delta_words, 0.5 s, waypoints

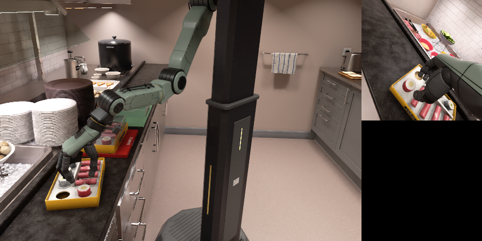R -321 527 813, 1 100 -1, -89 1 -46, 45, tips 20 24 149, 30 88 150, 8 88 150, -13 49 80. Base. Camera 1510, 1 37 93, 100 -2 0

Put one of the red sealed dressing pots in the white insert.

R left 40 up 10 away 60 tipnear 2 cw 37 tipright 1 open 1t499501500i500500500m500500500r500500500 B500500501
